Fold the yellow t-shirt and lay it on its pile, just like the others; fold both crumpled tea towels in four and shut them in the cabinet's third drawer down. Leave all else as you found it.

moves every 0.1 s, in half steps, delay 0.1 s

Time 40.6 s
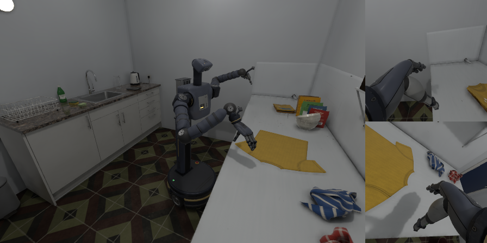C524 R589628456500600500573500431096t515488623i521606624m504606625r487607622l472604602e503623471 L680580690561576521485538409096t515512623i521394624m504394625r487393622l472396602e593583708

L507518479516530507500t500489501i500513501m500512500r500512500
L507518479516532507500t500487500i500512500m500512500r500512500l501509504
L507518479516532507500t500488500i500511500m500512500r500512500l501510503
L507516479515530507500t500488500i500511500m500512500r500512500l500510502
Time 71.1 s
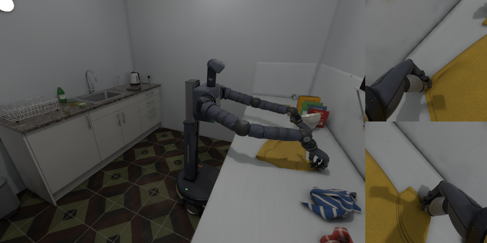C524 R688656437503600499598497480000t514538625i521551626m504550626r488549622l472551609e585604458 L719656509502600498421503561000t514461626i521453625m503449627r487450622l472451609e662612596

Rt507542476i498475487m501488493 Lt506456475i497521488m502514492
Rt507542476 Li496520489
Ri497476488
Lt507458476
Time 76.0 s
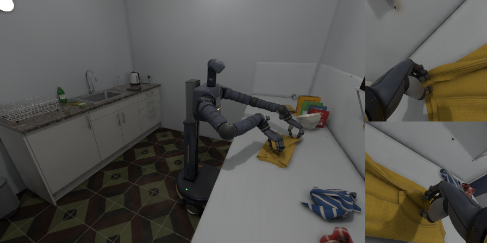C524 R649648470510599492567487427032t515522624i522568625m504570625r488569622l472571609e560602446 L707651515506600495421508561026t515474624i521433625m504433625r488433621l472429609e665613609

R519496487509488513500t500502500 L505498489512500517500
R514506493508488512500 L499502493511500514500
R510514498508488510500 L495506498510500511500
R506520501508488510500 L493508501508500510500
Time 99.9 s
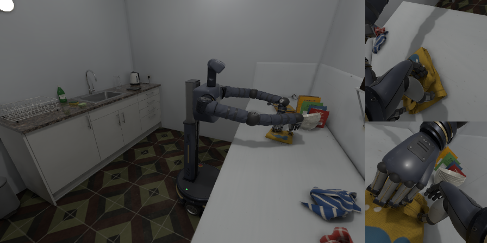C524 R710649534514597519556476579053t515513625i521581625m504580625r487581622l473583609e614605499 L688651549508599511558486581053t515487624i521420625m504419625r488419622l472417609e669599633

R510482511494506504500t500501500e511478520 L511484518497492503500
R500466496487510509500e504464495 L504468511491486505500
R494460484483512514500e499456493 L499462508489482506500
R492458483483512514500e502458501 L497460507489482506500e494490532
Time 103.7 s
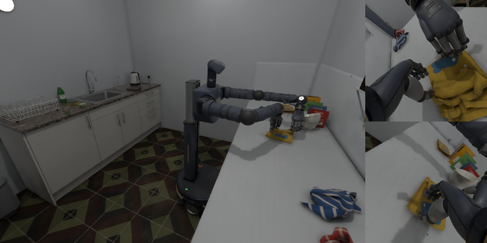C524 R670641530500600500557500582044t515518624i521576625m504576625r487577622l473579609e593590464 L703641522500600500554500584044t515482625i521424625m504424625r488423622l472421609e664595594

R513510515 L464514458500504500500
R508506510 L477510474
L493504492
hold
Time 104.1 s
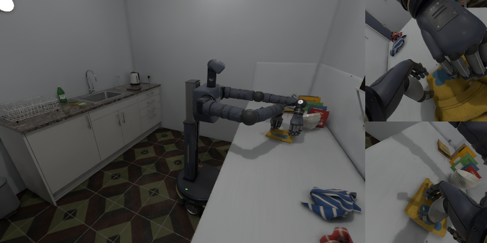C524 R672643532500600500557500582044t515518624i521576625m504576625r487577622l473579609e595591466 L697643515500600500556500583044t515482625i521424625m504424625r488423622l472421609e662596591

hold
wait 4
R501500498
hold
hold
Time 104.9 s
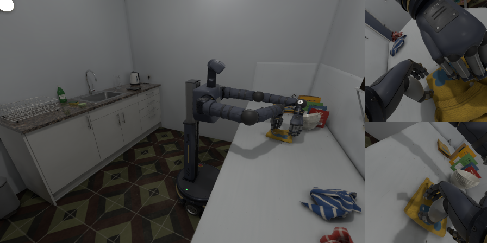C524 R672643532501600500557500582044t515518624i521576625m504576625r487577622l473579609e595591466 L697643515500600500556500583044t515482625i521424625m504424625r488423622l472421609e662596591

hold
R497510503500502500500 L495510502498504499500
R495522502503504499500 L489522504497506501500
R495528502503504499500 L487528505
R497528503503504499500 L489526504497504501500
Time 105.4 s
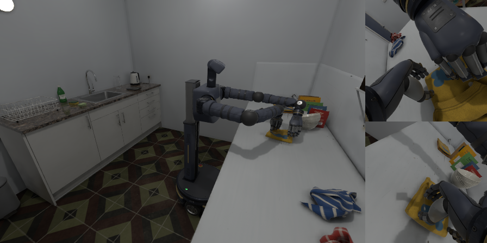C524 R672646532501600501558499581044t515518624i521576625m504576625r487577622l473579609e594593465 L696646516499600499558501581044t515482625i521424625m504424625r488423622l472421609e663599594

R496528505501504498500 L488526503497506501500
R497524503501504498500 L489526504
R497514501 L494516504
R497506501
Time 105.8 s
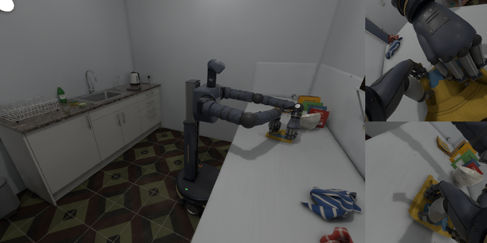C524 R671651533502600502560497580044t515518624i521576625m504576625r487577622l473579609e594595465 L694651516499600498560502580044t515482625i521424625m504424625r488423622l472421609e664602595

hold
hold
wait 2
L498498499
hold
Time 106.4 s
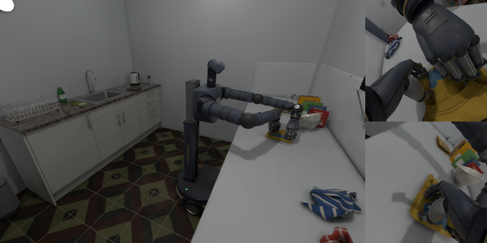C524 R671652533502600502560497580044t515517624i521576625m504576625r487577622l473579609e594595465 L694652516499600498560502580044t515482625i521424625m504424625r488423622l472421609e664602596

Lt501501499
hold
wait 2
R500504500t500499501 L500506500t500500501
R500510500500502500500 L500510500
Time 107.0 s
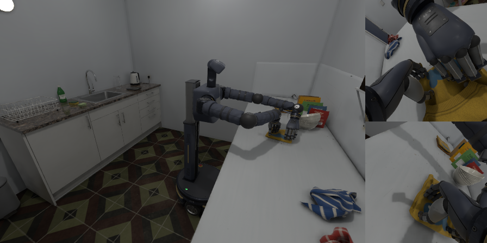C524 R671652533502600502560497580044t515517624i521576625m504576625r487577622l473579609e594596465 L693652516499600498560502580045t515483624i521424625m504424625r488423622l472421609e664602596

R500514500 L500512500
R500514500 L500512500
R500514500t501501500 L500514500
R500514500 L500514500t500499500
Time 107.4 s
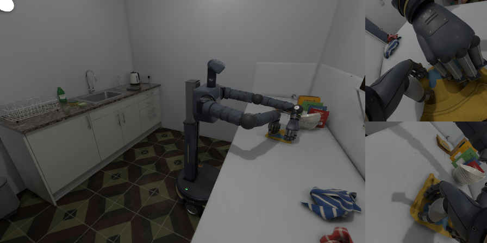C524 R671654533502600502561497579045t514516625i521576625m504576625r487577622l473579609e594597465 L693654516499600498560502580044t515483625i521424625m504424625r488423622l472421609e663603595

Rt501501499i500500501 L500514500
Lm500500501
Lt501499500
Rt501501500i500501500
hold
Rt501505500i500494500m500495500r500495500l500496500 Lt501495500i500504500m500505500r500505500l500504500
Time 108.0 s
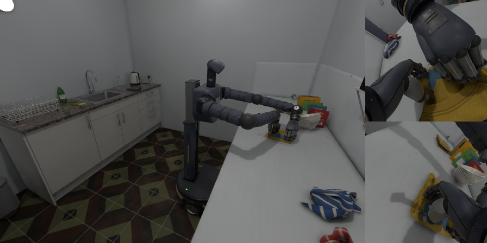C524 R671655533503600502561497579045t514517624i521576626m504576625r487577622l473579609e594597465 L693654516499600498560502580044t514483624i521424625m504424625r488423622l472421609e663604595

R504512502i500495500 L503512503
R505512504i500495500m500495500r500495500l500496500 L505512504i500504500m500505500r500505500l500504500
R505512504t500504500i500494500m500495500r500495500l500496500 L506512507t501495500i500504500m500505500r500505500l500505500
R505512504t500504500i500494500m500495500r500495500l500496500 L506512507t501495500i500504500m500505500r500505500
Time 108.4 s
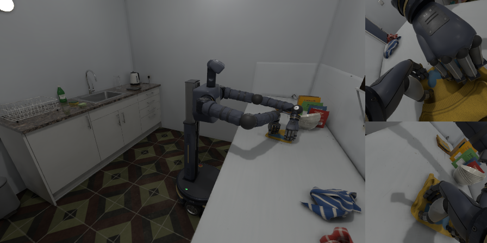C524 R671655534503600502561497579037t515519624i521570626m504571625r487571622l473574609e594597465 L694654517499600498561502580036t514479624i521429625m504429625r488429622l472426609e664604596

R506512505i500494500m500495500r500495500l500496500 L506512507i500504500m500505500r500505500l501505500
R506512505t501505500i500494500m500495500r500494500l500496500 L506512507t501495500i500505500m500505500r500505500l501505500
R505512504t501505500i500494500m500495500r500495500l500495500 L506512507i500505500m500505500r500505500l500505500
R505512504t501506500i500494500m500495500r500494500l500495500e507500508 L506512507t501496500i500505500m500506500r500505500l500505500
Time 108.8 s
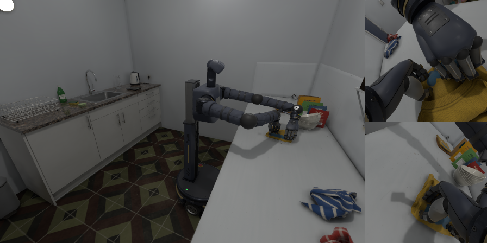C524 R672655535503600502561497579029t514521625i521564626m504565625r487564622l472569609e596597467 L694654518499600498561502580026t514475624i521433625m504435626r488435622l473433609e664604596

R506512505t501506500i500493500m500495500r500494500l500495500e507496508 L506512505t501495500i500505500m500506500r500505500l500505500
R506514505t501502500i500493500m500495500r500494500l500494500 L507514508i500506500m500506500r500505500l500506500
R506514505i500493499m500495500r500494500l500494500 L506512507t501496500i500506500m500506499r500505500l500506500
R507514503i500492499m500495500r500494500l500494500 L507514508t501495500i500507499m500507499r500505500l500506500
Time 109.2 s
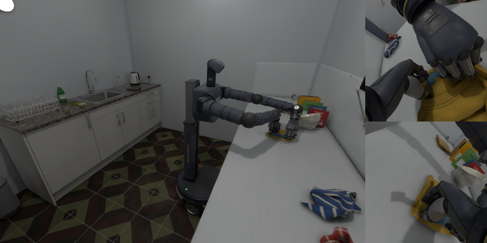C524 R673654536503600502561497579024t514519625i521557626m504559625r487557622l472562610e597596468 L695654519499600498561502580017t514471624i521438626m504440626r488441622l472439609e664603597

Ri500493499m500495500r500494500l500494500 Lt501495500i500507499m500507499r500506500l500506500
Ri500494499m500495500r500494499l500494500 Lt501495500i500507499r500506500l500506500
R501514498i500493499m500495500r500494499l500494500 Lt501498500i500507500m501501499r500506500l500506500
Ri500498500m500495500r500495500l500494500 L505514502r500506499l500506500
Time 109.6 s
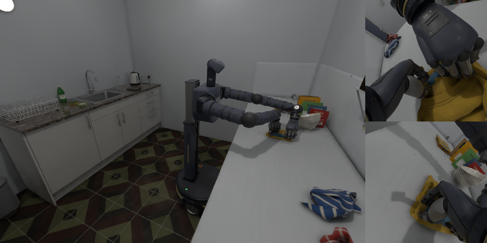C524 R674654537502600502561497579021t515518625i521553626m504555626r487551622l472555610e597596468 L695654519499600497561503579013t514470625i521442626m503443626r488447622l472446610e664603597

R501514498m500494499l500494500 Lt502481494i499510496m501507497r500503499l500502500
Rm500494499 Lt504466486i499518491m501512495
Rt501518497i499492497m501496498 Lt505458479i498522488m501514494
Rt503534491i498484493m501493496 Li498521490
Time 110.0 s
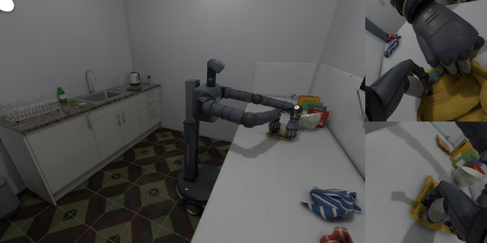C524 R674654537502600502561497579017t514519625i521550626m504551626r487548622l472549610e597596468 L696655519499600498561502580005t516465624i523445625m505446625r487449622l472449610e664603597

Rt505547483i497478489m501489494
Rt506544481i496478488m501489494 Li497521490r500503500l500501500
Rt506543481i495479489m501489495 Lt504462479i497522489m499513494
Rt506543480i496478488m503488495
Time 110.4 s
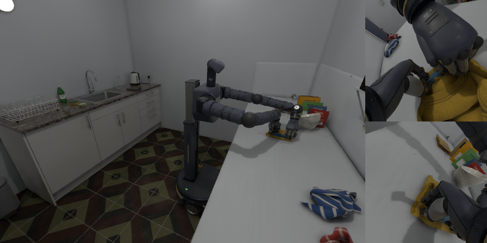C524 R674655537502600502561497579006t514527624i522548625m502548624r487548622l472549610e597596468 L696654519499600498560502580004t516464624i521444626m506446625r487449622l472449610e664603597

Li499523489
Rt506543480m499488494 Lm501513494r501503499l501501500
Rt506544480
Lt505461479
